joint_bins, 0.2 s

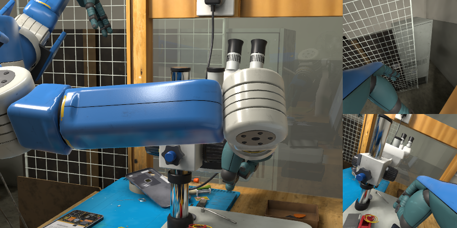R joints 48 63 -27 51 -58 93 120, 590 -388 891, -20 38 -90, 50 83 24, 0, tips 21 44 80, 18 48 125, 6 44 74. L joints 146 70 -82 140 -52 108 5, 305 137 1140, 41 -15 -90, -13 -99 11, 96, tips 15 12 123, 21 -106 124, 4 -106 125. Torso joints 502. Camera 503 -1034 1114, -1 99 -17, 100 1 0

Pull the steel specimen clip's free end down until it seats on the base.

118 120 125 141 126 111 131 0 128 128 128 128 128 128 128 128 128 128 128 128 128 128 128 128 255 128 128 128 128 128 128 128 128 128 128
